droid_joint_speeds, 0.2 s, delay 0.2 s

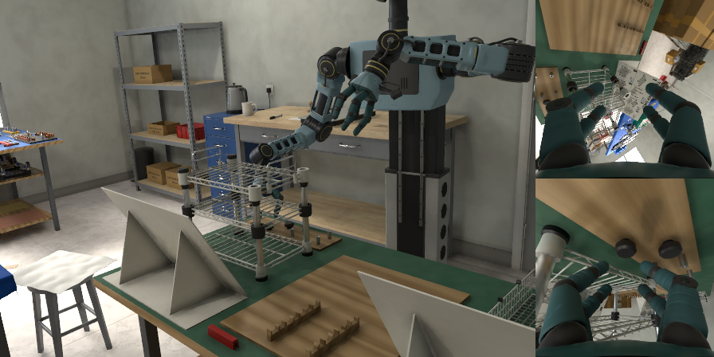R joints -17 23 11 99 59 -61 -149, 428 -297 71, 48 44 -76, -68 73 0, 39, tips 19 -28 131, 19 28 131, -19 27 131, -19 -27 131. L joints 88 45 -78 109 68 -71 -110, 563 96 418, 55 -26 -79, 83 15 53, 54, tips 18 35 131, 19 -35 131, -19 -35 131, -19 35 131. Torso joints 827. Base. Camera 1654 733 627, -74 -62 -26, -62 78 -7

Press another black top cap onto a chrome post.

[0.06, -0.02, -0.05, -0.15, 0.02, 0.07, -0.08, 0.65, 0.000, 0.000, 0.000, 0.000, 0.000, 0.000, 0.000, 0.000, 0.000, 0.000, 0.000, 0.000, 0.00, 0.00, 0.00, 0.01, 0.00, 0.00, 0.00, 0.52, 0.000, 0.000, 0.000, 0.000, 0.000, 0.000, 0.000, 0.000, 0.000, 0.000, 0.000, 0.000, 0.000, 0.000, 0.000, 0.00]
